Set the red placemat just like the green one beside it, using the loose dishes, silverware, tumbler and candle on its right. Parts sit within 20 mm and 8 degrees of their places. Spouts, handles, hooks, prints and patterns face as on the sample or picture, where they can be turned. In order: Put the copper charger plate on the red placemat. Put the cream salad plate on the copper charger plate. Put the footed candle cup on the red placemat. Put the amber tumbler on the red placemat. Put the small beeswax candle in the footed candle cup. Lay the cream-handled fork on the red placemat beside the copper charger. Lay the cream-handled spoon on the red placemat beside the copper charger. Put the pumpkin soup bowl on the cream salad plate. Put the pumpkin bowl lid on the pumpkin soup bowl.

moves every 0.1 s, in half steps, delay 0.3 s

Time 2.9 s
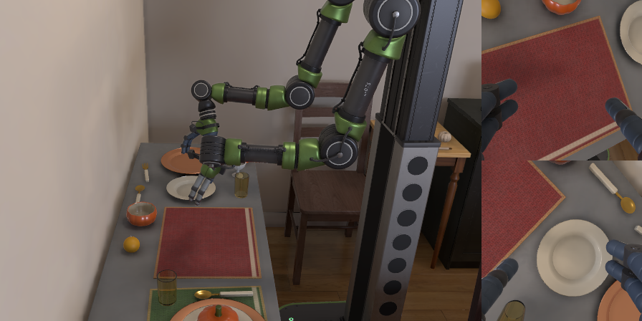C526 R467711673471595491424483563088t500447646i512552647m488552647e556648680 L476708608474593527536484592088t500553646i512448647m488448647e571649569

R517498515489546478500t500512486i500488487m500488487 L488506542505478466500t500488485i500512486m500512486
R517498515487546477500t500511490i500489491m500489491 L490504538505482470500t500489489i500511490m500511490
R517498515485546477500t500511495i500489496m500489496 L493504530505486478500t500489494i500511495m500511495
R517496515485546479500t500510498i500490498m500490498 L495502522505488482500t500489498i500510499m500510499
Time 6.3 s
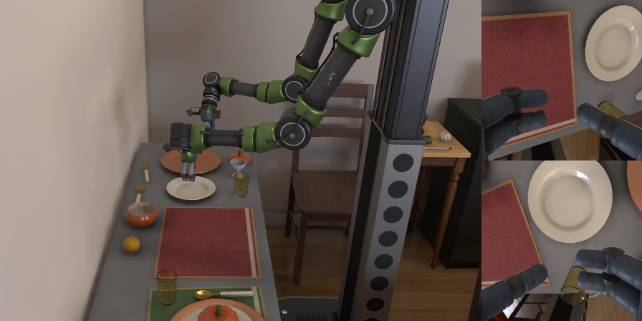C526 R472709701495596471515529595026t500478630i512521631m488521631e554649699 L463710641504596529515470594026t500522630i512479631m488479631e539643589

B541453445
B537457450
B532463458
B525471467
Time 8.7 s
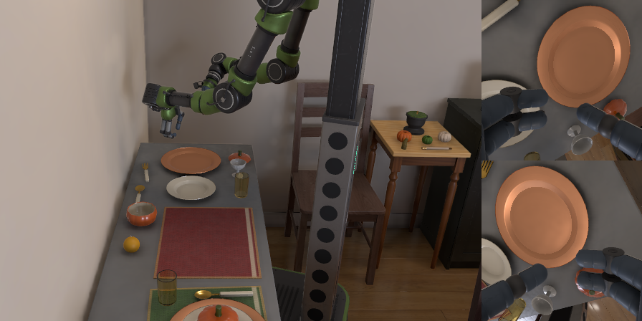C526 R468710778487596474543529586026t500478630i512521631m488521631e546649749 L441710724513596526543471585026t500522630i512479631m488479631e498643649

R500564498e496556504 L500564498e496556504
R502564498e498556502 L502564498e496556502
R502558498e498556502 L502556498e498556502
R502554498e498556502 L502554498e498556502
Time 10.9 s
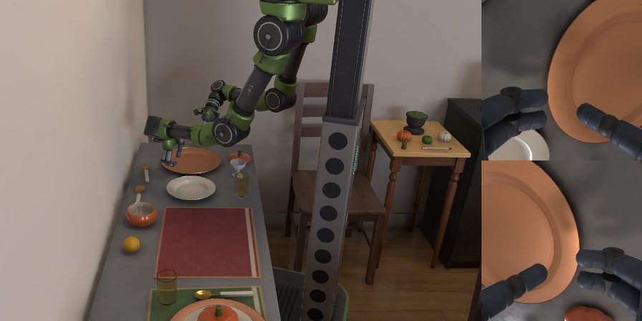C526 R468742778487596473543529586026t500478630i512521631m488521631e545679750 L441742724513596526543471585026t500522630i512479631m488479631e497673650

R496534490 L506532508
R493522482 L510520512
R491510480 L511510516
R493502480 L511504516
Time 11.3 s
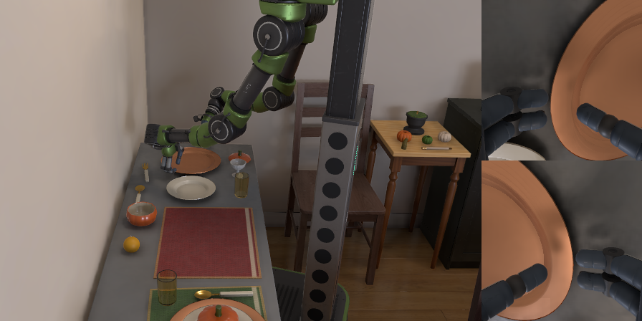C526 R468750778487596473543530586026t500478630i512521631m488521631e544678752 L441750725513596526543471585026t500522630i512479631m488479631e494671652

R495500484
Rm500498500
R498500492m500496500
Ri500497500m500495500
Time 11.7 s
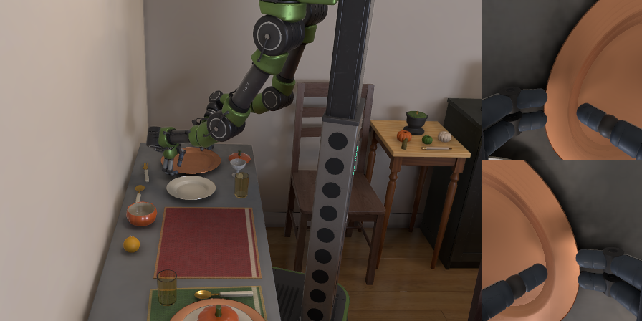C526 R466753776487596474543529586027t500478630i512521631m488523631e543678751 L442753727513596526543471585027t500522630i512478631m488479631e493670653

Rm500494500 Li500505499m500502499
Rm500493500 Lm500503499
Ri500496499m500492499 L506500502i500506499
hold
Ri500496499m500492498 Li500507499
Ri500496499m500491498 Lm500504499
R500496494 L506496502i500508499
R498486494i500496499m500490498 L506484502
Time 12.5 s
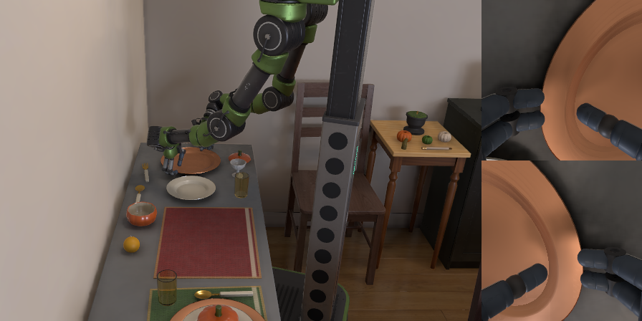C526 R466753775487596474543529586028t500478630i512522631m488524631e543678751 L442753727513596526543471586028t500522630i512476631m488477631e493670654

R498468492i500496499 L506468500i500509499m500505499
R497448486500496500500m500490497 L508446492502496500500
R495434472500494500500i500496498m500489496 L513434476502492500500i500510497
R494432448500490500500 L516432449500490500500i500511496
R493440422500488500500i500495498m500488496 L519440423500488500500i500511496m500505498
R492456402500486502500 L520456401500488498500m500506498
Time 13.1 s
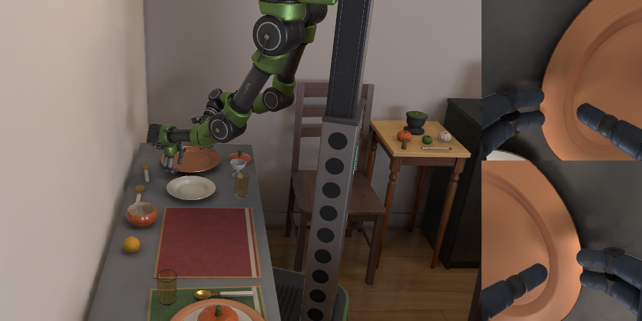C526 R466749775487596474542529586028t500478630i512522631m488524632e544678750 L442749727513596526543471586028t500522630i512476632m488478631e495671652

R492472390498486500500m500488495 L520472391500488498500i500512495
R491486384498486500500i500496498m500488495 L521486385500488500500
R491494382498486500500m500487495 L521492385500488500500i500512495
R491498382498486502500m500487495 L521498385500488500500i500512495
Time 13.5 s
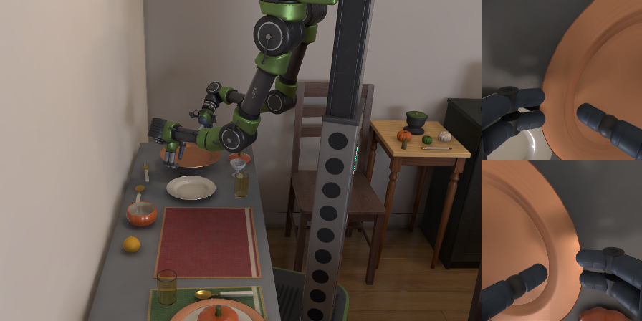C526 R465740767489596474538528588027t500478630i512521631m488523632e547680746 L444740717511596527537471588028t500522630i512476632m488478631e505677643

R493498382498486502500m500487494 L521498387500488500500m500506498
R493498384498488502500 L520500389500486500500i500513494m500506497
R495500386500488500500 L520500393500488500500
R494500394500488500500m500487494 L520500403500488500500i500513494
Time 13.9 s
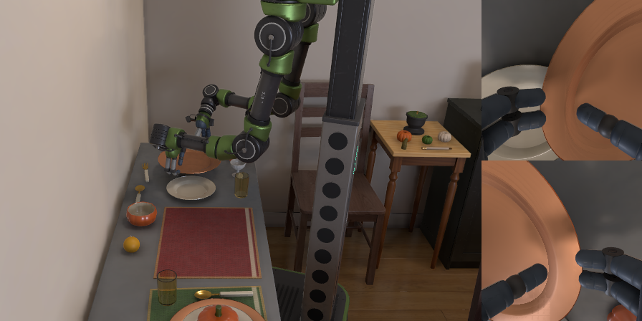C526 R464739750491596473531529591027t500478630i512521631m488523632e550681741 L446739698509596528531471591027t500522630i512477631m488478631e516680635

R494500406498490500500 L517500415500490500500
R495498418498492500500 L517500429500492500500i500513495
R495498432498492502500m500486494 L514500443500494500500
R496498444 L512500456m500505498
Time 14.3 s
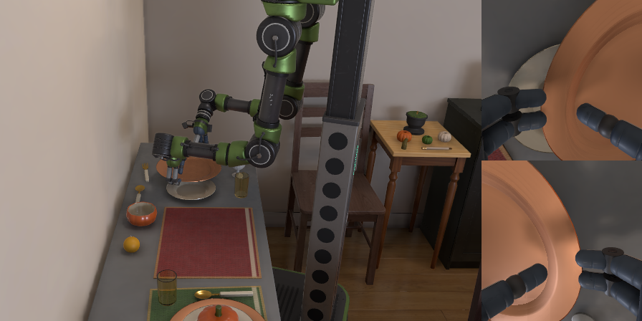C526 R463739733493596473525528593027t500478630i512521630m488522631e553681738 L449739681507596529524471592027t500522630i512478630m488479630e525681630

R498498458 L509498470498498500500
R499498472498498500500i500497499 L509498484i500514495
Rm500485493
L506498502500500498500
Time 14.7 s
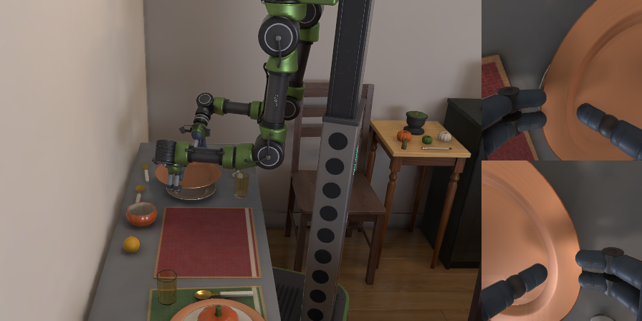C526 R462739723494596472520529594027t500478630i512521630m488522631e553681736 L450739670506596529520470593027t500522630i512478630m488479630e529682629

hold
hold
hold
Lm500504499 B497503507
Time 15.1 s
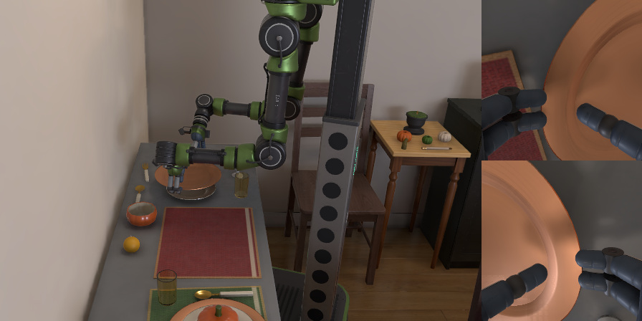C526 R462739720494596472520529594026t500478630i512521630m488522631e553681736 L451739667506596528519471594026t500522630i512478631m488479630e530682629

Li500514494 B490509522
Rm500485493 B480516540
B472522555
B467527564
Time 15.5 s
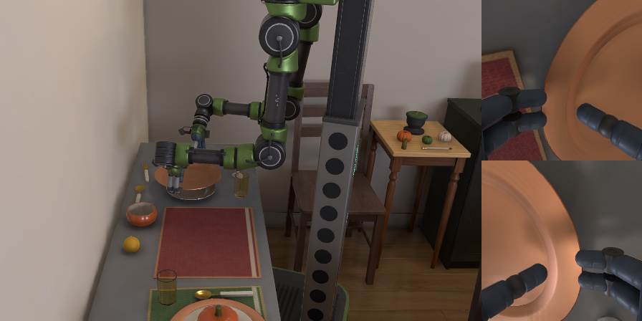C526 R462740720495596471519529594026t500478630i512521630m488522630e553681736 L451739666506596528518471594026t500522630i512478631m488479630e530682628

Rm500485494 B465528569
Ri500498500 B466527567
B470523560
Rm500484494 Li500515494m500503499 B477519547
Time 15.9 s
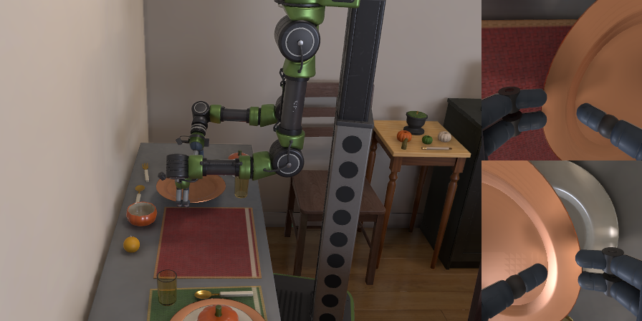C526 R465739694499596471505529595026t500478630i512521630m488522630e553681723 L461739639502596529505471596026t500522630i512478630m488479630e545682613

B486512531
hold
hold
Ri500498499
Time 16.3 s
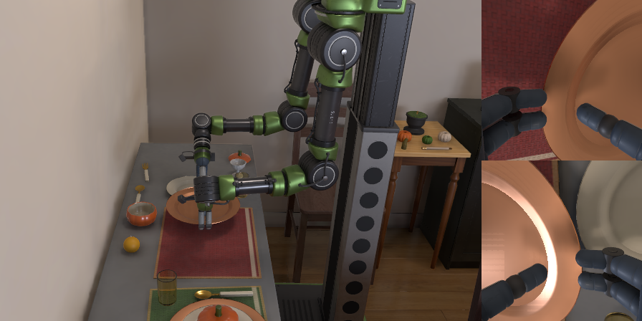C526 R473739662504596471489529595026t500478630i512521631m488522630e554681707 L479739608497596529488470595026t500522630i512478630m488479630e566682597

hold
hold
hold
Lm500503500
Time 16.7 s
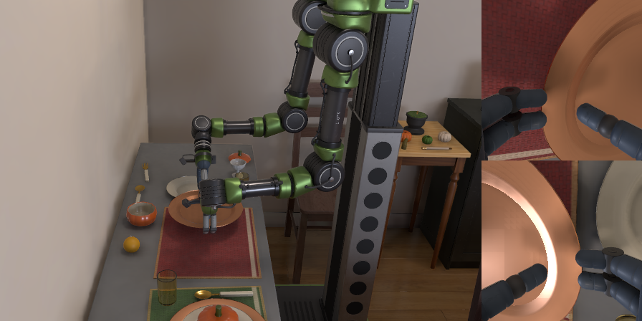C526 R473740660504596471487529595026t500478630i512521631m488522631e554681705 L481739606496596529486471595026t500522630i512478630m488479630e568682596

hold
hold
hold
Lm500503499
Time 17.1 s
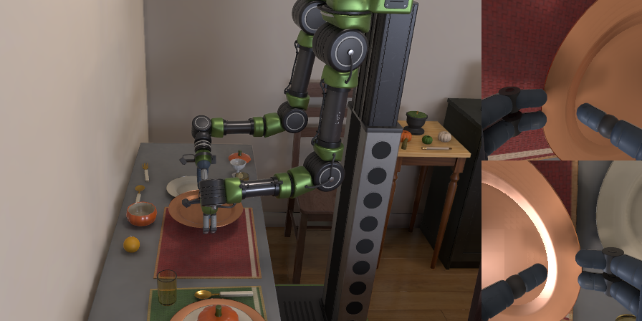C526 R474739659504596471487529595026t500478630i512521631m488522631e554681705 L481739605496596529486471595026t500522630i512478630m488479630e568682596

hold
Ri500499500m500483493
hold
hold
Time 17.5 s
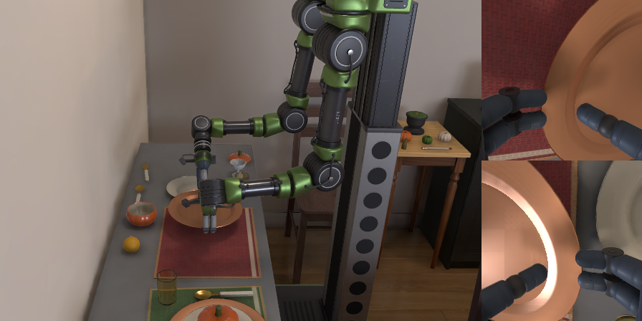C526 R474740659504596471487529595026t500478630i512521630m488522631e554681705 L481739605496596529486471595026t500522630i512478631m488479631e568682596

R505498484500498500500 L508500502500500500500
R505498474500496500500 L516500491500496502500
R508500454500490500500 L529502473500490502500
R511502434500486500500 L542504456500486502500
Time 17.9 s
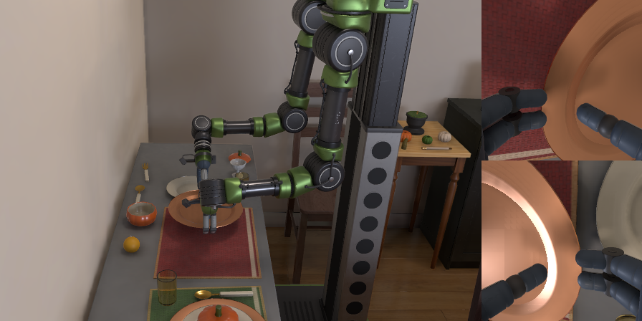C526 R474739659504596471487529595026t500478630i512521631m488522631e554681705 L481739605496596529486471595026t500522630i512478631m488479631e568682596

R515506415500480500500 L553506438500480500500
R518508399500476500500 L563510426500476500500
R518514395498474500500 L563516424500474500500
R516524401498474502500 L561526430500476500500
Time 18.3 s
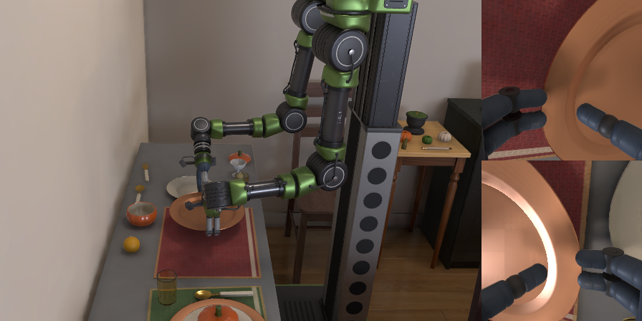C526 R475740655506596472483529594026t500478630i512521631m488522631e553681704 L484740601494596529482471594026t500522630i512478631m488479631e572681597

R511534420498478500500m500483492 L550536450500480500500i500516493m500502498
R506544444498482500500 L535546471500484500500
R503546466498488500500 L522548491500488500500
R503540480 L512544502
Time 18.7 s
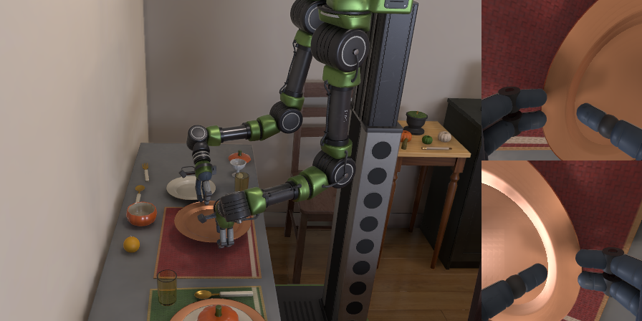C526 R477742641509596473471529591026t500478630i512521631m488522631e547680700 L493742589490596528470471591026t500522630i512478631m488479631e577681601

R502528488 L508530506
L504516508
Lm500503500
hold
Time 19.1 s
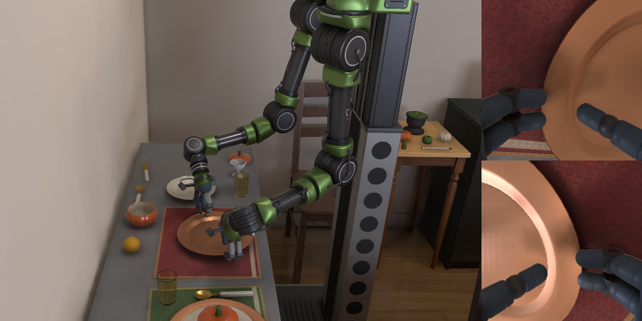C526 R477750634511596473463529588026t500478630i512521631m488522631e541678697 L498749584488596527463470588027t500522630i512478631m488479630e579681603

R504500492500500500500
hold
hold
R502498502 L504500500m500502500
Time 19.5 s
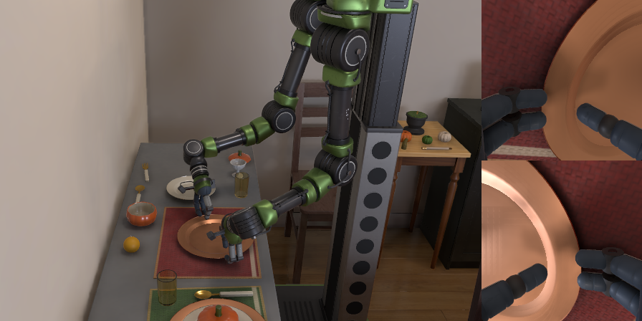C526 R477752634511596473463529588026t500478630i512521630m488521630e540678697 L498752584488596527462471588026t500522630i512479630m488479630e579681603

R498498512i500500501 L508500490
R495496520i500501500 L513498480
R491494524i500501500m500487494 L515494477
R493488522m500492496 L513488480i500509496m500499501
R493478520m500497499 L511480484i500503498m500498501
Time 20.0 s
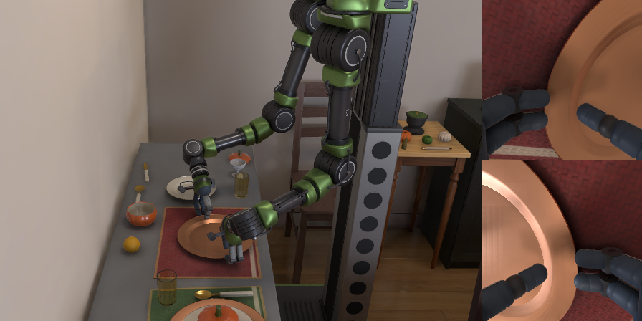C526 R477752635511596473462529588023t500478630i512520631m488516629e540678697 L498752583488596527462470588023t500522630i512483629m488481630e578681603

R497464518498504504500m500502501 L504464496498504506500i500499500m500498500
R497452526494508508500m500510505 L498452512498506512500i500492503
R496450554489514514500m500512505 L482450545497512520500i500489505
R491454586487518520500m500511504 L467456579497514528500i500489504
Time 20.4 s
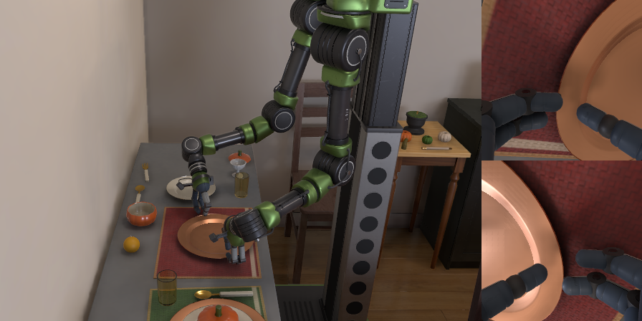C526 R475750638511596473463529588019t500478630i512521631m488507625e540678698 L500750580488595527463470588019t500522630i512492625m488480631e577681603

R487468614487522522500 L456470606501518532500
R485478629489524524500 L449480622503520534500i500496501
R483486635493526520500 L445488626507520530500
R483488635495526516500 L443490628509520526500
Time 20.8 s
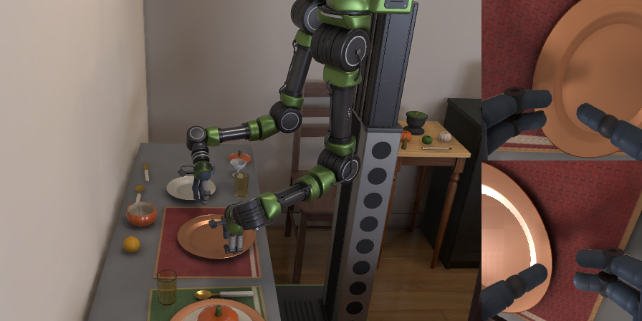C526 R473743647502595467467531589025t500478630i512521631m488519630e547680702 L497743587479594526471469590025t500522630i512482630m488479630e581680605

R481490635500526510500 L441492628509520520500
R481490635502526502500 L441492628509522516500
R481488635506526496500 L439492628508522508500
R479488635506526488500 L441492630506522502500
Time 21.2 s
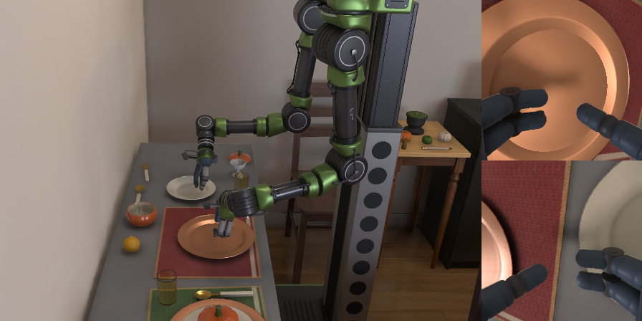C526 R470740668488592464476533591026t500478630i512521631m488521630e557681706 L487741606468590531487463592026t500522630i512479630m488479630e586680603

R479490633507526482500 L439490630502520496500
R479492627505526478500 L439490630500520490500
R483502613505522476500 L437490630497520484500
R486510598503520478500 L437488630493520480500
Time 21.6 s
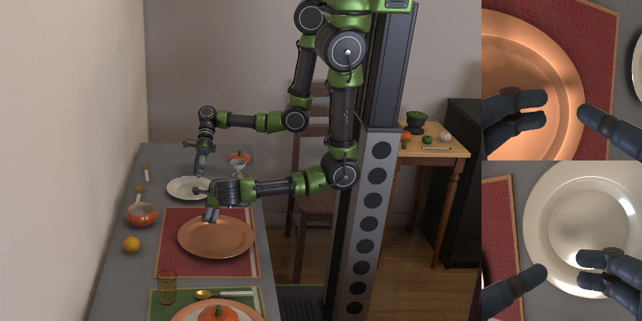C526 R466738689485593467490532594026t500478630i512521631m488521630e558681707 L477740626469587538499460592026t500522630i512479630m488479630e581681597

R489524568503516480500 L439488630489520476500
R494532542501512484500 L441490624487520473500
R499526520 L447498612485518475500
L456510594487516477500
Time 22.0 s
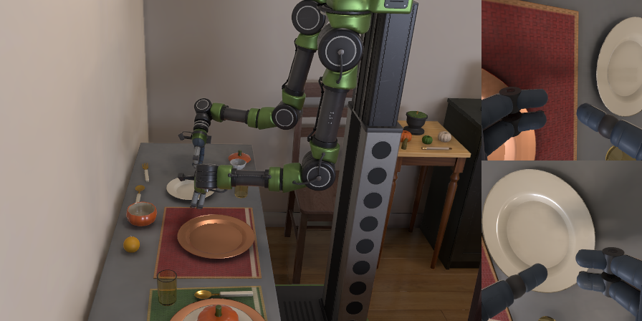C526 R463739707492595470506530595026t500478630i512521631m488521630e550680711 L467739646480590539506462592026t500522630i512479630m488479630e565681596

R502504500 L469522565487512481500
R502500498 L482530539491510486500
L493524518494506490500
hold
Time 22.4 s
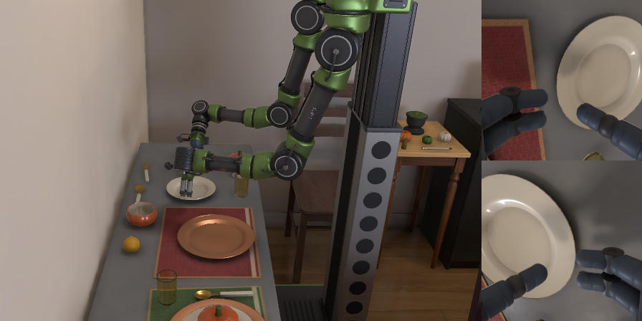C526 R462743711497596471511530595026t500478630i512521631m488521630e546680713 L459739664497595532510468594026t500522630i512479630m488479630e543678603

hold
L502500498
L502500498
hold
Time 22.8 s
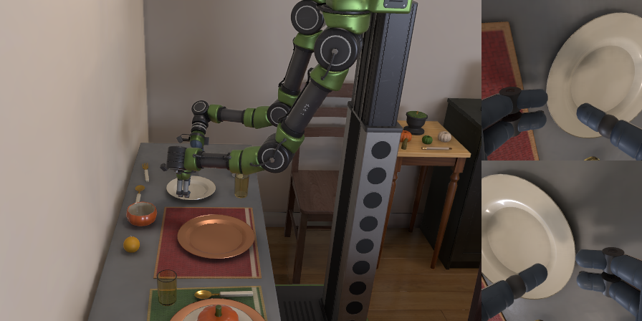C526 R462743711497596471511529595026t500478630i512521631m488521630e546680713 L457743667503596529511471595026t500522630i512479630m488479630e534674608

R502506498 L500506498
R500518498 L500518498
R500528498 L500530498
R500534498502500500500 L500536498
R500534496 L502536500
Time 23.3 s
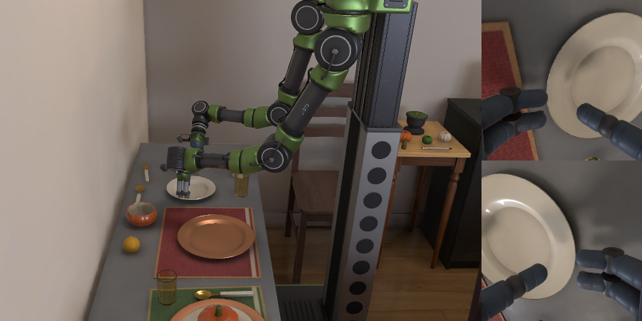C526 R463744711497596471511529595026t500478630i512521631m488521630e546680713 L457744667503596529511470595026t500522630i512479630m488479630e533674608

R500530492 L502532502498500500500
R500524488 L504524508
R501514484 L503516514
R501506482 L505508516
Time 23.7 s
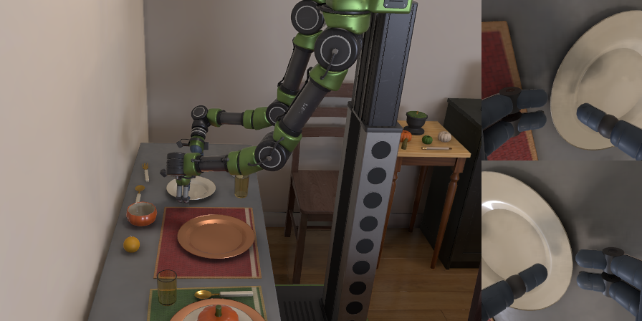C526 R462749710497596471511529595026t500478630i512521631m488521630e545679713 L457749667504596529511470595026t500522630i512479630m488479630e531673608

R499502482 L503502516
R499500484 L504498512
R500498490
Lm500502500
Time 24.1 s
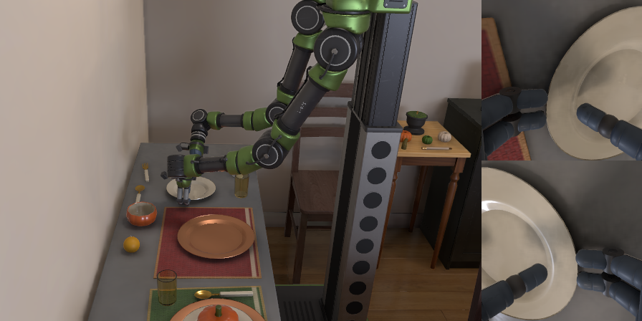C526 R462752708497596471511529595026t500478630i512521631m488521630e544679713 L458752669504596528511471595026t500522630i512479630m488479630e530672610

Ri500497500 Li500502500
Lm500504500
Rm500497500 Li500503500
R502498494i500496500 L504498504m500505500
R502488494i500495499m500496500 L504486504i500504500
R502472494 L504472502502498500500m500505499
R502450488498496500500i500494499m500495499 L508450494502494500500i500504499m500506499
